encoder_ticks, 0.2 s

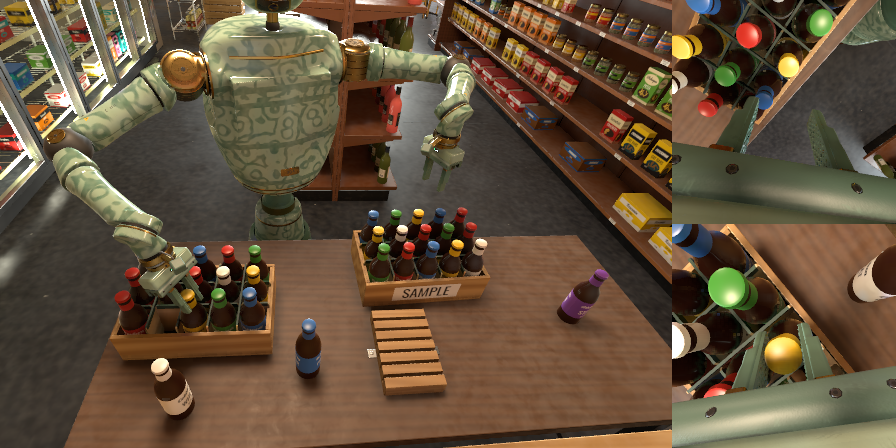R joints 41 68 -55 100 94 -65 2, 462 -356 181, 30 27 -91, 67 -75 0, 30. L joints 88 69 -87 114 122 -108 -5, 402 340 312, 0 0 -100, -100 -10 0, 52. Torso joints 435. Base. Camera 1049 -310 898, -66 35 -66, 42 90 6
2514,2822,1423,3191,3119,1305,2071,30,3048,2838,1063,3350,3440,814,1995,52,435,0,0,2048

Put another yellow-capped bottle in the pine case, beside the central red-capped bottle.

2513,2820,1423,3189,3118,1307,2070,52,3048,2837,1062,3350,3439,814,1995,52,435,0,0,2048
